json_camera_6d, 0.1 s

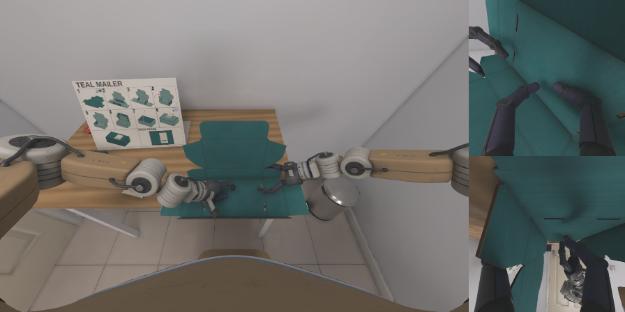R 103 92 606, -82 27 50, -11 79 -61, 59, tips 0 -38 147, 0 37 147. L -22 138 591, 56 21 80, -65 71 27, 21, tips 0 18 144, 0 -20 146. Base. Head 0 52. Camera 1436, 0 -62 -79
{"right": {"position": [0.103, 0.092, 0.606], "rotation": [0.557, 0.555, 0.618, -0.109, 0.787, -0.607], "gripper": 0.059, "thumb": [0.000, -0.038, 0.147], "index": [0.000, 0.037, 0.147]}, "left": {"position": [-0.022, 0.138, 0.591], "rotation": [0.506, 0.676, -0.535, -0.653, 0.706, 0.274], "gripper": 0.021, "thumb": [0.000, 0.018, 0.144], "index": [0.000, -0.020, 0.146]}, "base": [0.000, 0.000, 0.000], "head": [0.000, 0.902]}

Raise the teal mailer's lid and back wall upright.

{"right": {"position": [0.102, 0.095, 0.610], "rotation": [0.562, 0.535, 0.631, -0.144, 0.814, -0.563], "gripper": 0.096, "thumb": [0.000, -0.059, 0.146], "index": [0.000, 0.054, 0.146]}, "left": {"position": [-0.025, 0.145, 0.597], "rotation": [0.501, 0.679, -0.536, -0.661, 0.700, 0.270], "gripper": 0.047, "thumb": [0.000, 0.044, 0.149], "index": [0.000, -0.020, 0.146]}, "base": [0.000, 0.000, 0.000], "head": [0.000, 0.901]}
